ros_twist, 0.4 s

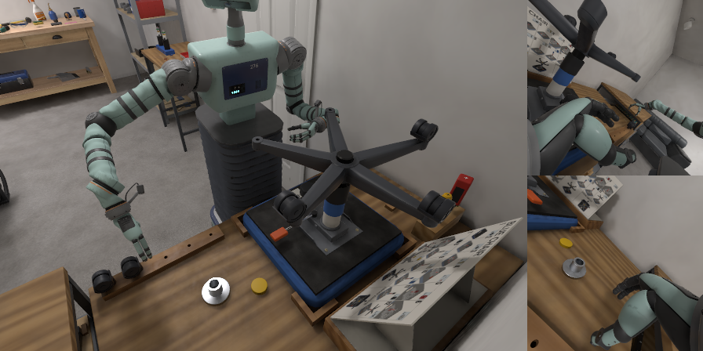R 446 -525 176, 3 5 -100, 100 9 3, 65, tips 12 1 104, 18 78 105, 4 78 105. L 268 102 268, -42 -90 -9, -91 42 0, 50, tips 12 -8 105, 18 -71 105, 3 -70 105. Base. Camera 1055 -439 839, -68 36 -64, 49 87 -3

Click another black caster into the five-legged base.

right_twist: {linear: {x: -0.102, y: -0.114, z: -0.122}, angular: {x: 0.19, y: 0.08, z: -0.02}}
right_gripper: {position: 0.065}
right_thumb: {thumb_x: 0.000, thumb_y: 0.000, thumb_z: 0.000}
right_index: {index_x: 0.000, index_y: 0.000, index_z: 0.000}
right_middle: {middle_x: 0.000, middle_y: 0.000, middle_z: 0.000}
left_twist: {linear: {x: 0.000, y: 0.000, z: 0.000}, angular: {x: 0.00, y: 0.00, z: 0.00}}
left_gripper: {position: 0.050}
left_thumb: {thumb_x: 0.000, thumb_y: 0.000, thumb_z: 0.000}
left_index: {index_x: 0.000, index_y: 0.000, index_z: 0.000}
left_middle: {middle_x: 0.000, middle_y: 0.000, middle_z: 0.000}
cmd_vel: {linear: {x: 0.000, y: 0.000}, angular: {z: 0.000}}
